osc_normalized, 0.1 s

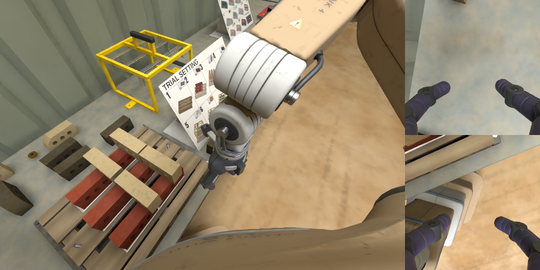R 238 -126 191, 1 -1 -100, 27 -96 1, 52, tips 0 -35 146, 0 34 146. L 361 721 113, 25 4 -97, -54 -82 -17, 54, tips 0 36 146, 0 -35 147. Base. Camera 85 -19 612, 57 -19 -80, -31 -95 0

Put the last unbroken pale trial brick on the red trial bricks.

[0.000, 0.000, 0.000, 0.000, 0.000, 0.000, 0.16, 0.000, 0.000, 0.000, 0.000, 0.000, 0.000, 0.000, 0.000, 0.000, 0.000, 0.000, 0.000, 0.14, 0.000, 0.000, 0.000, 0.000, 0.000, 0.000, -0.053, 0.074, -0.089]
